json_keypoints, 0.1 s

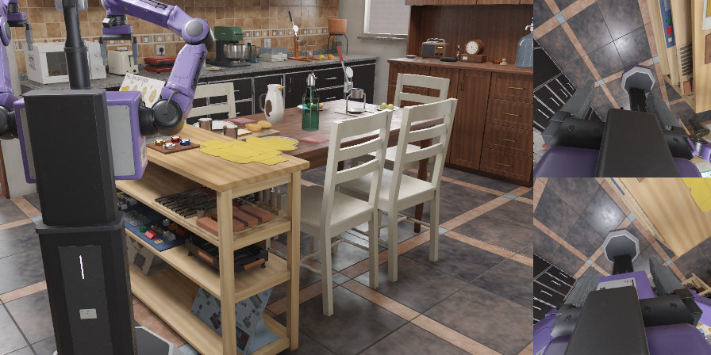R 351 -70 394, 0 0 -100, 0 -100 0, 94. L 503 329 436, 0 0 -100, 0 -100 0, 94. Base. Camera -1520 -398 571, 94 -9 -32, -10 -100 -1
{"right": {"points": [351.3, -70.2, 513.7, 351.3, -13.2, 393.7, 351.4, -127.2, 393.7]}, "left": {"points": [503.2, 328.9, 555.8, 503.2, 271.9, 435.8, 503.2, 385.9, 435.8]}, "base": [0.0, 0.0, 0.000]}

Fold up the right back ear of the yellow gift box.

{"right": {"points": [351.4, -71.0, 513.6, 351.4, -14.0, 393.6, 351.5, -128.0, 393.6]}, "left": {"points": [503.2, 328.1, 556.5, 503.3, 271.1, 436.5, 503.3, 385.1, 436.5]}, "base": [6.9, -0.4, -0.123]}
